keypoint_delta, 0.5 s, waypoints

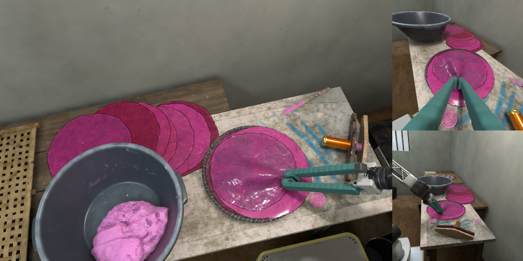R 253 1077 377, -62 74 27, 40 0 92, 2. Camera 1134, -8 87 49, 100 9 0

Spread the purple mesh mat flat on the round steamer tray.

R504507498501499505497499497
